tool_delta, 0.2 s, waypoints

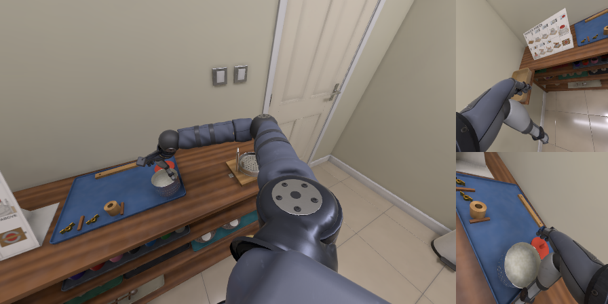R -285 478 456, 0 100 0, -83 0 55, 96, tips 15 -30 112, 21 124 112, 4 124 113, -12 124 110, -29 120 90. L -463 207 -343, 0 100 0, 85 0 -52, 96, tips 15 12 123, 21 -106 124, 4 -106 125, -13 -107 122, -28 -104 102. Base. Head -59 39. Camera 1441, 0 63 78, 100 0 0

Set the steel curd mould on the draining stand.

R499501512t500503502i500498502m500498502r500496503l501497503 L500500500 B500500500
